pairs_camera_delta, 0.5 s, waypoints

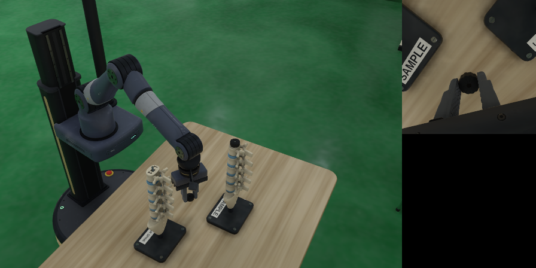R -38 212 1343, 0 77 64, -90 28 -34, 28. Base. Camera 1089, 0 -77 -63

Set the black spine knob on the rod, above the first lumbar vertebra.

position x=+0 y=-93 z=-76 grip=-10
